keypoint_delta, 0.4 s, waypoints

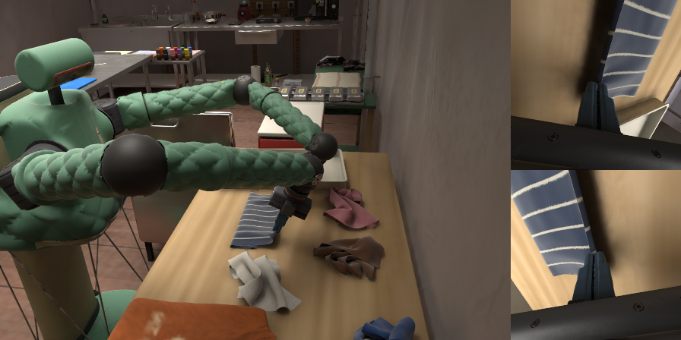R 33 699 995, -39 92 8, 90 40 -18, 1. L 74 701 1189, -54 84 10, -82 -55 16, 1. Base. Camera 746, -2 46 89, 100 4 0

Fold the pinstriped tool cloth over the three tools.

R498521500515508496508503498 L509526498496496503488493504
